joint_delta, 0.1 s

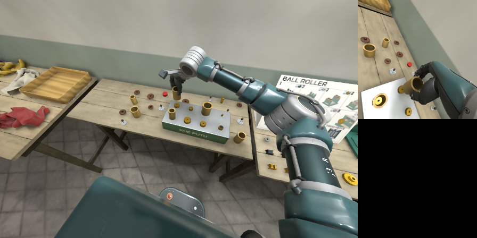R joints 82 7 -81 86 61 -66 35, 550 204 206, -1 0 -100, 70 72 0, 36, tips 15 21 124, 24 72 126, 6 71 125, -10 42 56, -22 41 51. Torso joints 708. Base. Camera 121 25 618, 53 21 -82, 36 -93 0

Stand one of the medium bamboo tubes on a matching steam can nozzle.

R488500494499488509502486t501515497i499492498m500494498r500500500l501499501 B500500500
